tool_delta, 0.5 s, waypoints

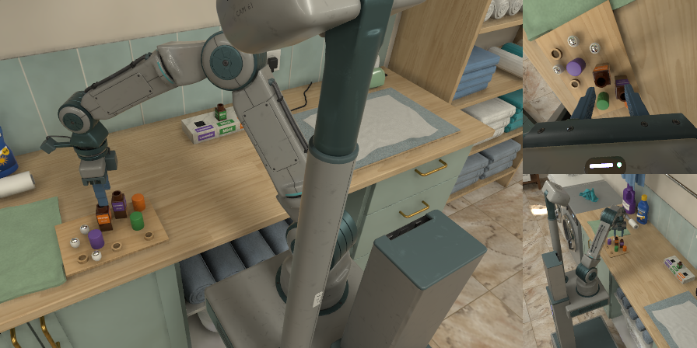R -352 665 703, -1 100 -1, -20 1 98, 46. Base. Camera 778, 3 64 77, 100 -4 0

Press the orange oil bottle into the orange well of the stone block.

R511485506500500494500 B500500500
